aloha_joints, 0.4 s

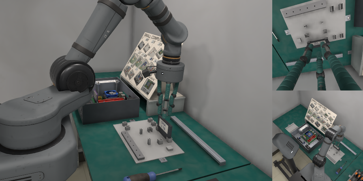R joints -44 36 26 107 -14 56 -37, 519 165 110, -1 1 -100, -50 87 2, 30. Torso joints 718. Base. Camera 103 -518 491, 37 86 -35, 93 -37 5
[-0.770, 0.622, 0.457, 1.860, -0.241, 0.972, -0.647, 0.23, 0.718, 0.000, 0.000, 0.000]

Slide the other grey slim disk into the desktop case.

[-0.777, 0.627, 0.462, 1.869, -0.246, 0.949, -0.629, 0.23, 0.718, 0.000, 0.000, 0.000]
